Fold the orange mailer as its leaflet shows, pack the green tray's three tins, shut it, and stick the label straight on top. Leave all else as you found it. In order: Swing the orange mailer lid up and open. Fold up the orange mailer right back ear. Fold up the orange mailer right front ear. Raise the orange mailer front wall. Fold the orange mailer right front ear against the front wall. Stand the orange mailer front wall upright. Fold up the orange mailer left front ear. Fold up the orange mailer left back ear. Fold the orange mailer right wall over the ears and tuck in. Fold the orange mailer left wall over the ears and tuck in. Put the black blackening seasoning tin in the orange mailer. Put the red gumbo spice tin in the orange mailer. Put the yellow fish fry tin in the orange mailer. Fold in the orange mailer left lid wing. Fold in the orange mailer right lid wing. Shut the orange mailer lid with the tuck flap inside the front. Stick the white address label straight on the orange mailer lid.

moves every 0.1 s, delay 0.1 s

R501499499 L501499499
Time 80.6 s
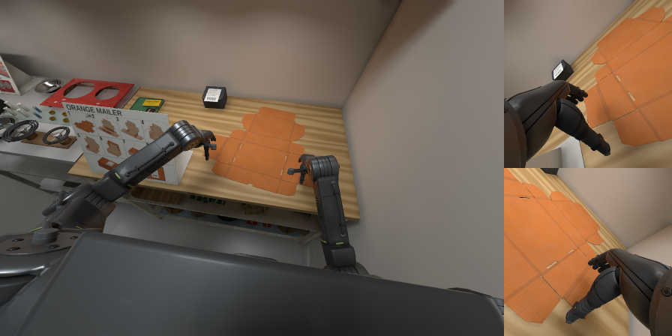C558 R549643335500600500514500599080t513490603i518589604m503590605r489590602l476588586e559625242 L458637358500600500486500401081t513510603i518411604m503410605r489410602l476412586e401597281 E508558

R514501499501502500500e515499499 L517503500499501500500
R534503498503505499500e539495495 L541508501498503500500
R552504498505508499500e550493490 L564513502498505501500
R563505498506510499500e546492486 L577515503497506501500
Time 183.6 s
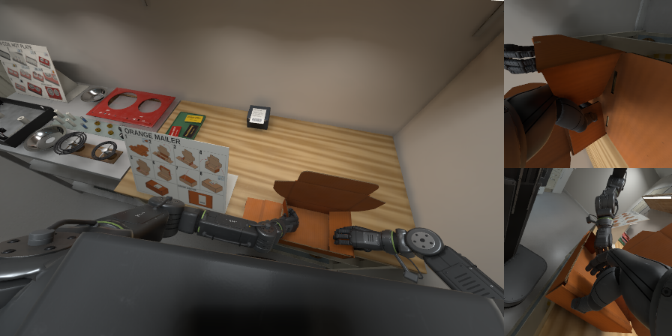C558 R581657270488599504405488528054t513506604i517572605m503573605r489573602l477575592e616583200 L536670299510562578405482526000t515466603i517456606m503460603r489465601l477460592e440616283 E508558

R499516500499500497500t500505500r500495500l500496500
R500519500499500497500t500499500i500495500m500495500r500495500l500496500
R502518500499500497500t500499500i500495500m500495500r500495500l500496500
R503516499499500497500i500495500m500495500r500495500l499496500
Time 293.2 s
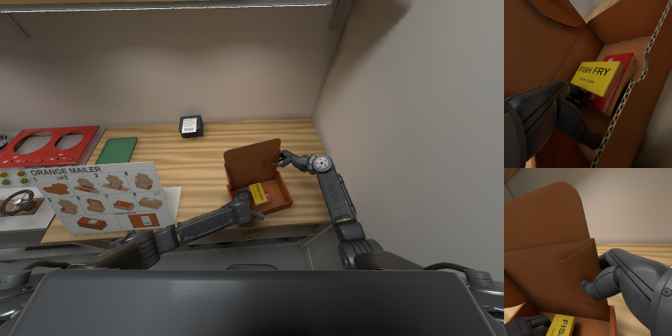C556 R524644351419557488482495598007t513536601i518555605m505556605r490557602l477559592e572621260 L494680322494600502486501401073t513503604i518418605m504417605r490418602l477418589e427619265 E500556

R536479518501499500500t500487502i500508500m500508500r500508500l500508500 L500495499
R532458527502498499500t500475502i500516499m499516499r500513500l500512500 L500480499504501501500m500502500
R512440531508494494500t500472502i500519500m499518500r500515501l500512499 L503455495515507503500e485495500
R490430530514490490500t500476501i500518500m499517500r500518500l500512497 L506433486525513504500t498503499e477492497
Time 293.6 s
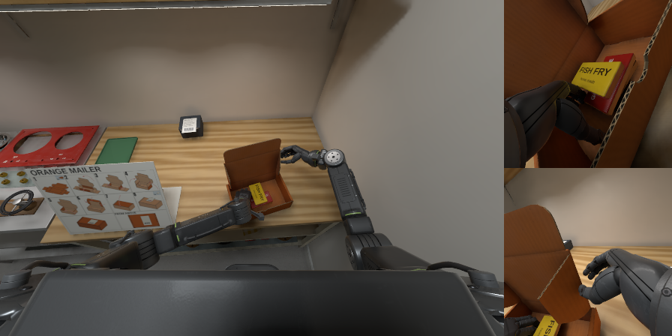C556 R534637357419558488481494598036t513519603i518568605m504568605r489568602l477570592e577616267 L494676321493600504485503401065t519496606i518418605m504418606r490418602l477418589e425618264 E500556

R470427527519486487500t500480501i500516500m499516500r500518500l500512496 L510425471527512493500t494507499m499500500e470492486
R459431522521485486500t500482499i500516497m500517498r500516497l500515493 L507429460522508480500t494507499e463492474
R449446512517488489500t500486497i500511496m500513497r500513497l500510495 L485451457512503471500e445484463
R443464500511493493500i499505498m500506499r500506498l500504498 L458474462505501468500e428469457
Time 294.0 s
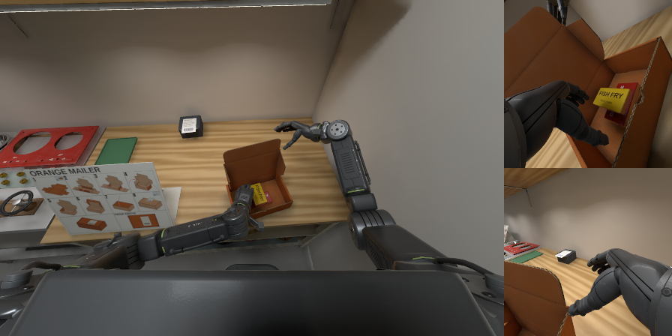C556 R524614367431572490463478590080t512491603i518591603m504592604r489592600l477588586e575609280 L496653312508595531478532408071t513502605i518419605m503418606r490418602l477418589e413616257 E500556

R437480488m500501500r500501500l499503498 L434495471499500469500e419451455
R433491481t502498499e478506501 L421506484497500472500i500499500e424441459
R431496476t501499500e482505499 L424509510499500480500e444447476
R435499476l499502498e489501502 L433509538502498488500e467463495
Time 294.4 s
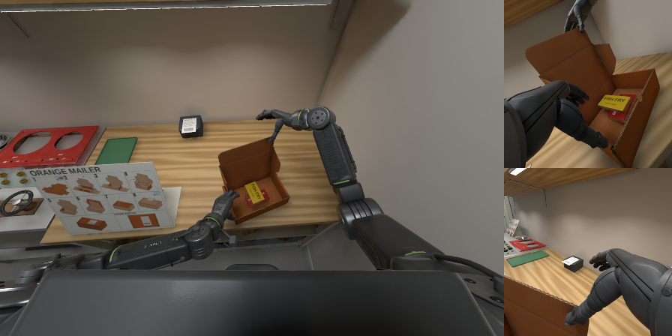C556 R506609363434574491460475588080t513487602i517592602m504593603r489593600l477589585e569610282 L479652306535589531488537408072t513503605i518418605m503418606r490418602l477418589e390600244 E500556

R455500482e494499503 L448508564505497495500
R476500490 L460509580506496498500
Rl500503498 L475511589507496498500
L487513587508496497500e532526532
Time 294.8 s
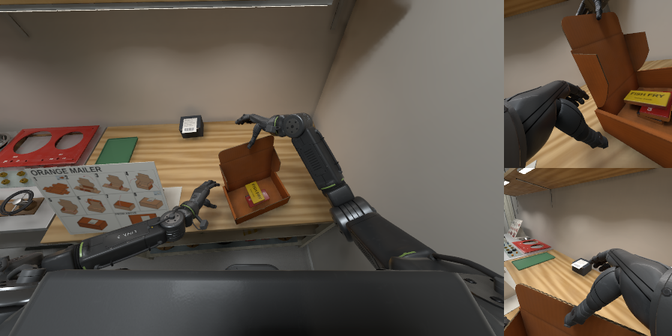C556 R492609358434574491460475588080t513486602i517592602m504593603r489593600l476589585e567610282 L462655327540584536493542409072t513503605i518417605m503418606r490418602l477418589e390598250 E500556

L495509564e529523526
Rt500501500l500500499 L499505535e518514516
hold
hold
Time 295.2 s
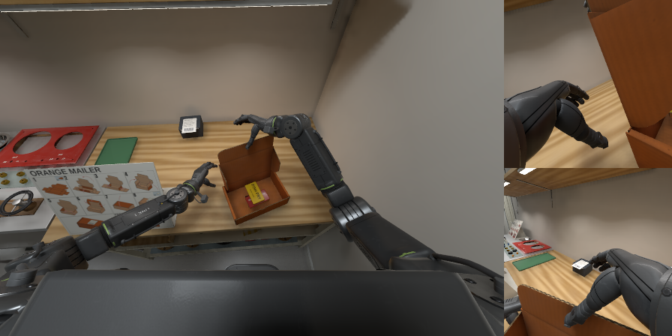C556 R491609358433574491460475588080t513486602i517592602m504593603r489593600l477590584e567610282 L459658346542581541497547412072t513503605i518417605m503418606r490418602l477418589e396603255 E500556

Rl499503498
hold
Rl499503498
Rl500501500
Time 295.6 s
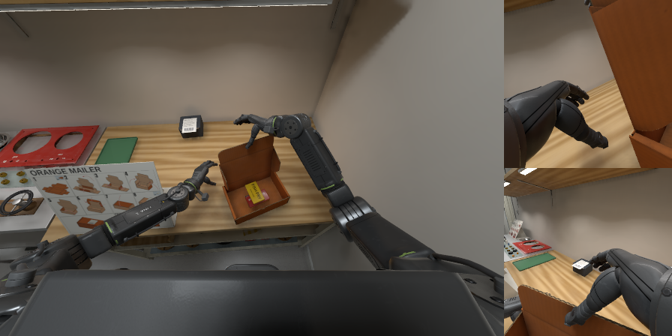C556 R492609358433574491460474588080t513487602i517592602m504593603r489593600l476591583e567610282 L460658347541581542497547412072t513503605i518417605m503418606r490418602l477418589e396603256 E500556

R502500500
Rl500499500
L500500499
Rt499500500
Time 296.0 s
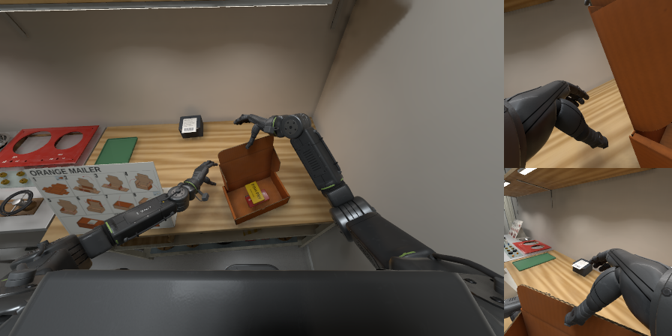C556 R492609358433574491460474588080t513487602i517592602m504593603r489593600l477591584e567610282 L460658347541581542497547412072t513503605i518417605m503418606r490418602l477418589e396603256 E500556

hold
hold
R501490499 L501499499
R502481499500499500500
R503475503500496500500
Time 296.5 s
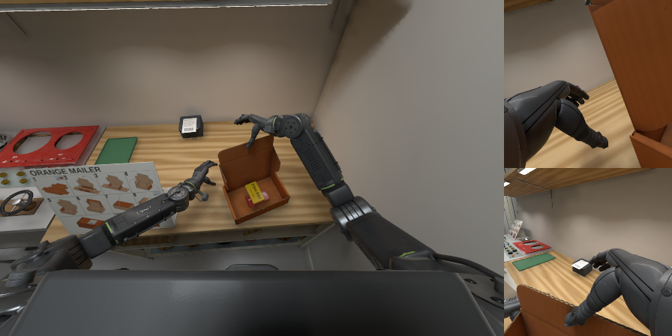C556 R492607358433574491460475588080t512486602i517592602m504593603r489593600l476591583e567609283 L459658347541581542497547412072t513503605i518417605m503418606r490418602l477418589e396604256 E500556

R501477507499493499500
R483487507499491499500e492480523
R466499504499491500500e490478524
R467516502500493500500e494484516
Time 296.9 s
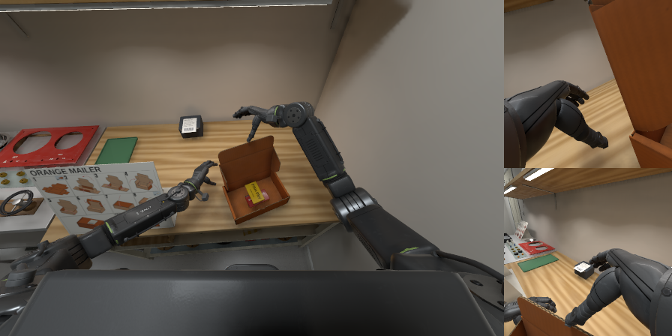C556 R489602360435574486453476585080t512486602i517592602m504593603r489593600l476591583e566603290 L459658347541581542497547412072t513503605i518417605m503418606r490418602l477418589e396603256 E500556

R481527502e497493507
R495524502500499500500
R501515500
hold
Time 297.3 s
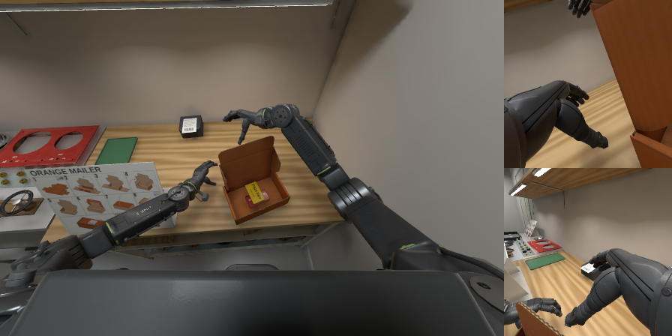C556 R483609361436574482449476583080t512486602i517592602m504593603r489593600l476591583e566602291 L460659347541581542497547412072t513503605i518417605m503418606r490418602l477418589e397604256 E500556

hold
R501500499
hold
R502499497 Lt500496500i500506500m500505500r500506500l500505502
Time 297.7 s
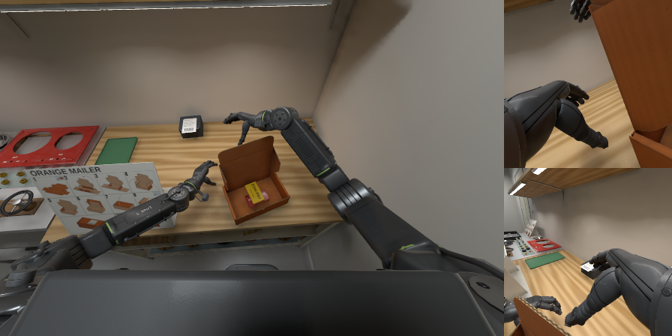C556 R483610361435574482450476583080t512486602i517592602m504593603r489593600l476591583e565602291 L460659347541581542497547412072t513503605i518417605m503418606r490418602l477418589e397604256 E500556

R504499492 Lt500491500i500511500m500510500r500510500l500509503
R507498484 Lt500495501i500503501m500501500r500505500l500504502
R510498477501500501500 L501499499t501479499i500510500m500505499r500504500l500503501
R515500466503500500500 L509503505494500498500t500500499i500503499r500502500l500502500
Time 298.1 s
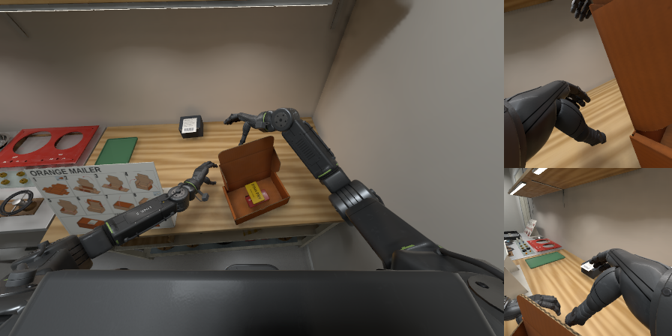C556 R484609358436574483450476583080t512486602i517592602m504593603r489593600l476591583e568604288 L460659347541581542497547412059t513496606i518424606m503424606r490425602l477424591e397604256 E500556

R520502452507499499500 L523511515481500493500i500501499m500504500
R525509439510499495500 L536518522472502488500t499500499i500501500m500502500
R528517430514499492500t501500500 L545520525468506486500t499501499i500499500
R528528426515500489500t501499500 L549519522471509485500
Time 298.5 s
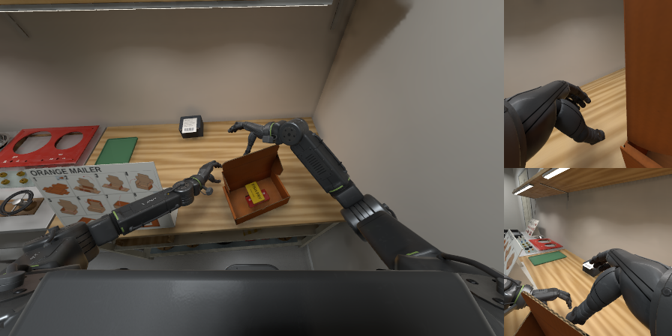C556 R491611344438577489449470581080t512488602i517592602m504593603r489593600l476591583e580610276 L468663351549583525500529404050t513491604i518429605m503428605r490427602l477426591e401600272 E500556

R526538426516500488500 L550516518475512486500t500502500i500499500
R522548431514499486500t500497499 L548514513478512488500
R518557439510499483500t499497499 L545511508481510492500
R515564449506499483500 L534507505485506496500
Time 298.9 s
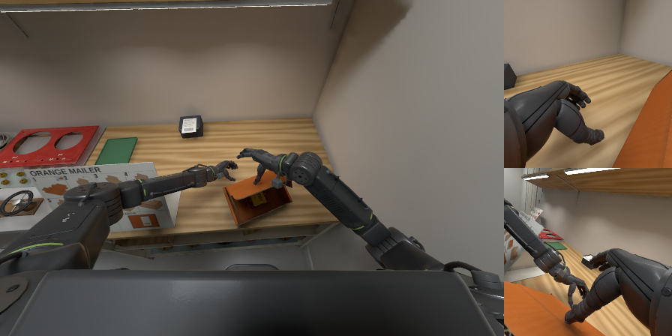C556 R499624323449586504445464576080t514488602i517592602m504593603r489593600l476591583e590615255 L484669355564577494489501401052t512493604i518428605m503429605r490427602l477426591e416591292 E500556

R512568460503500484500t498497498 L520504503
R509566470501500487500t498498499
R505560479499499491500
R503546486498499495500
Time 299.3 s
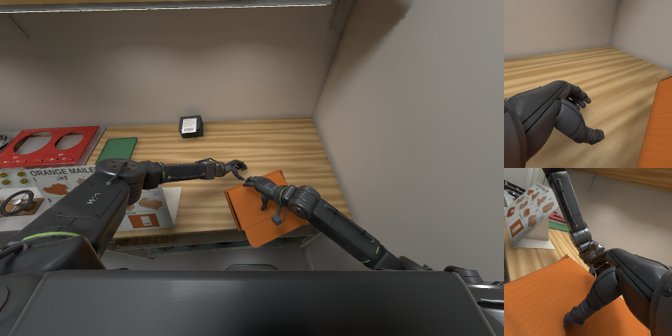C556 R503645310464593507440471575080t514486601i517592602m504593603r489593600l476591583e591617243 L491671356565574484485492401052t512493604i518428605m503429605r490427602l477426591e423588298 E500556

R502528493t498500500
R501513497499500499500
hold
hold
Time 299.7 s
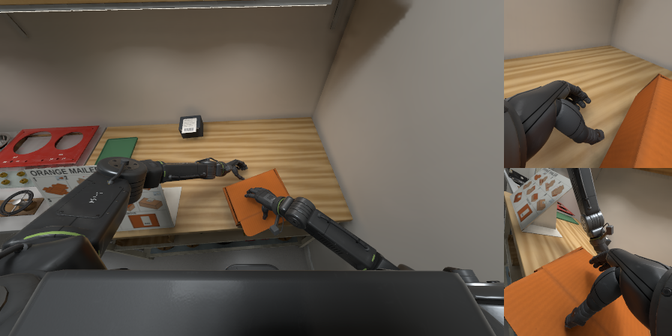C556 R504654308467594505439475575080t512485601i517592602m504593603r489593600l476591583e591617242 L491671356565574484485491401052t512493604i518428605m503429605r490427602l477426591e423588298 E500556

Rt500501500
hold
hold
L500499498
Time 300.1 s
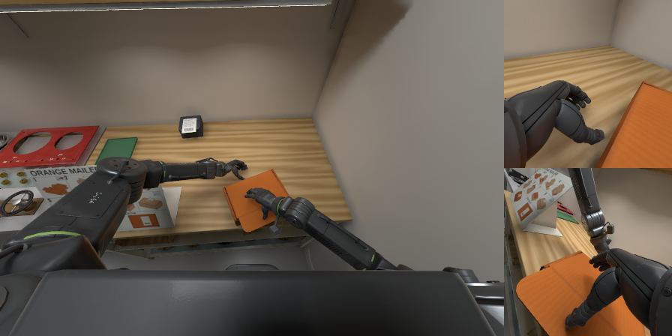C556 R504654308467594505439475575080t512486601i517592602m504593603r489593600l476591583e591617242 L491671356565574484485491401052t512493604i518428605m503429605r490427602l477426591e423588298 E500556

R499499499t501501501 L499499498
hold
hold
hold
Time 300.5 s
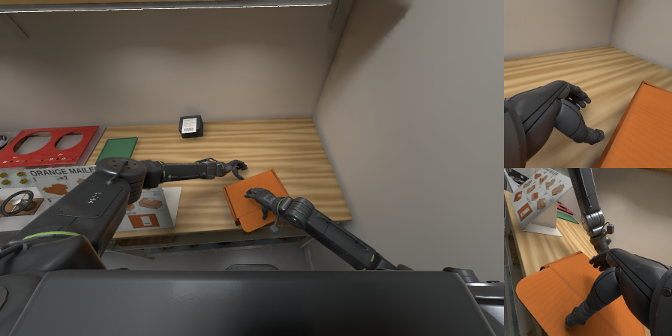C556 R503654308467594505439475575080t512486602i517592602m504593603r489593600l476591583e591617242 L491671356565574484485491401052t512493604i518428605m503429605r490427602l477426591e422588298 E500556

Rt501501500
hold
R500502498499500499500t501501500 L500499498
R501514495496500496500 L501499494
R502527492493500494500 L502499490
R503529490501500501500t501500500 L502499490
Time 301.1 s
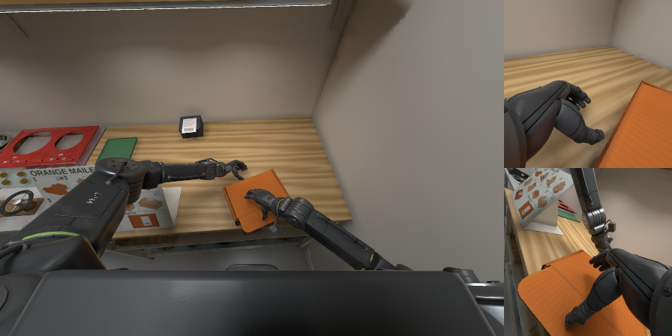C556 R504658307470595501438480576080t513488602i517592602m504593603r489593600l476591583e590618242 L491671355565574484485491401052t512493604i518428605m503429605r490427602l477426591e421588297 E500556

R504525490511500509500 L502499493500500499500
R505519491519500516500
R505516492523500519500
R506518493528500523500
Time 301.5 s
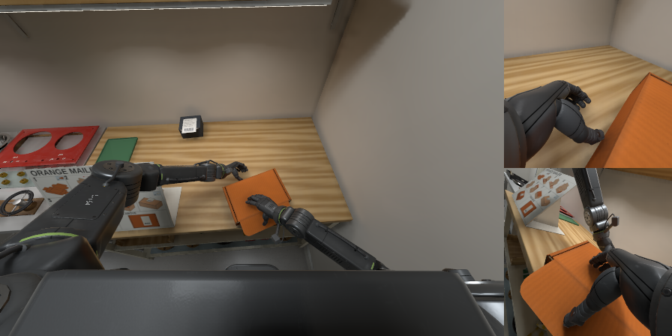C556 R505664306458590515441461571080t514486601i517592602m504594603r490593600l476591583e592617237 L492671354565574484485491401052t512493604i518428605m503429605r490427602l477426591e420589297 E500556

R507521493531500526500t499502501m499498501
R507517494529500523500t498502501 L499500501
R506511496522500518500t496503501r500498501
R502505501514500511500
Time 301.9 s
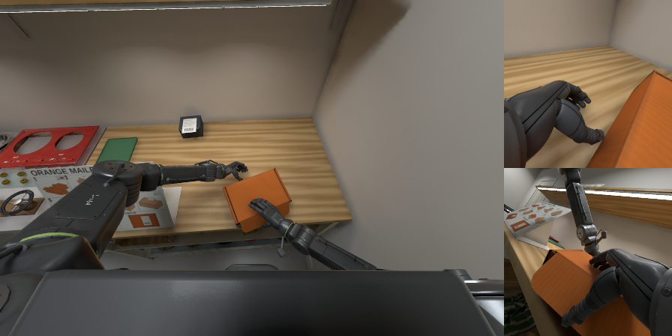C556 R506668304439569539455429554080t516486602i517592602m503593604r490594600l476591583e592617235 L491671354565574484485491401051t512492604i518428605m503429605r490427602l477426591e421589297 E500556

R498500506t495503500
R495495510500500500500t494503500 Lt500501500
R492490514495500496500t493503500
R491486516492500493500t492503501 Lt500505500
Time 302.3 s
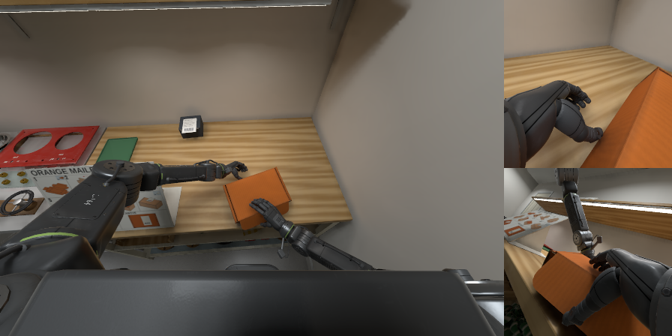C556 R505668307437566541457427553080t516486601i517592602m503592604r490592601l476591583e591617237 L491671354565574484486491401046t511487604i518428605m503429605r490427602l477426591e421588297 E500556

R491483515491500492500 Lt501508500
R494485510493500494500t493505501r500501500 Lt502510500
Rt493508502 Lt503511500
Lt503513500
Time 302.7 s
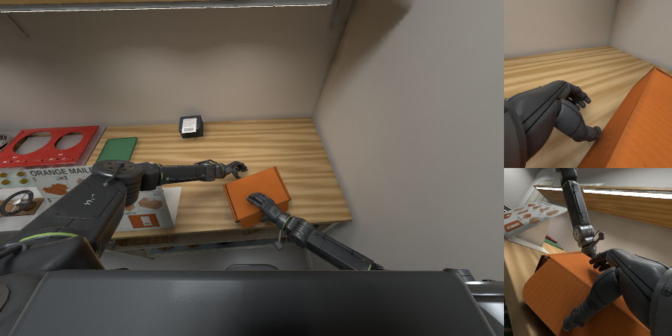C556 R504664310442574534452435559080t512484601i517592602m503592604r490593601l476591583e592617238 L491671354565574484485491401045t511487604i518428605m503429605r490427602l477426591e421588297 E500556

Lt504514500
Lt504514500
Rt495508502 Lt504515500
R498499502499500496500 Lt505515500
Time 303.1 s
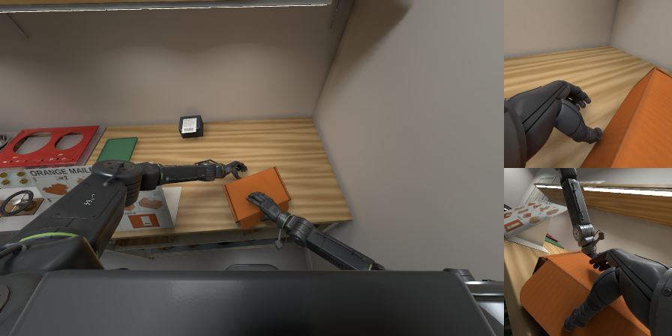C556 R504664310443575534451436560080t512483600i517592602m503592604r490593601l476591583e592617238 L491671354565574484485491401048t511489604i518428605m503429605r490427602l477426591e421588297 E500556

R496500503494502488500 Lt505515500
R495500505489502483500t495509502 L501500498t506515499
R495499507487502484500 L501499499t506515499
R495499508486501488500 L500499500t506515499
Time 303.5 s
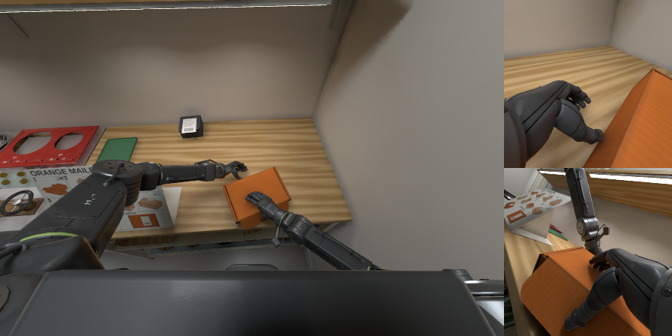C556 R503665311455585526444450566080t512485601i517592602m503592604r490593601l476591583e589619236 L491671354565574484485491401051t512493604i518428605m503429605r490427602l477426591e421588297 E500556

R496499508486500491500t496507502 L500499501
R496499508486500493500 L500500502t506513499
R497500508486500493500m500499500 L501499502
R497500506488500494500 L500494505502501503500
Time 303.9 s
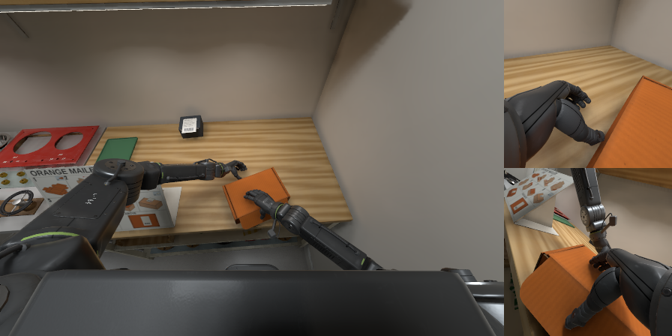C556 R502665312463592512441466573080t511485601i517592602m503594603r490594601l476591583e587619241 L490671355565574484485491401053t512494605i518428605m503429605r490427602l477426591e422588297 E500556

Rt497507502r500499500 L499484511507502509500t506511498
Rm500498501 L500473512512502516500t506509498
L503461508516501522500t503505499e489467512
Rt498507502m500497501 L507462497518500526500t499496500e491468511
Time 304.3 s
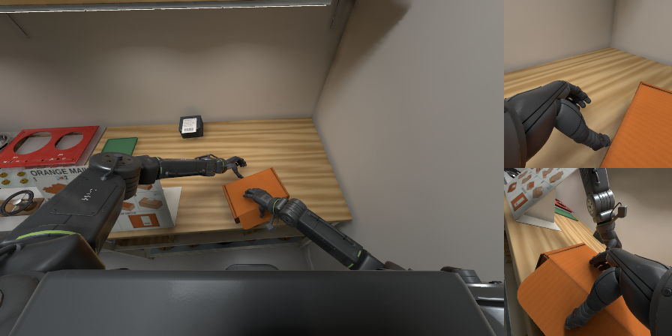C556 R502665314466594507440473575080t511486601i517592602m504595603r490594600l476591583e586620244 L490664359554584491484500401063t518504603i518428605m503429605r490427602l477426591e420582300 E500556

Rm499496501 L511472484519499528500t496491501e498477509
Rm499495501 L512487479515498523500t496491501e505490506
Rt499506502r499498500 L510500481510499515500
Rt500505502m499495502 L506508488t498497500
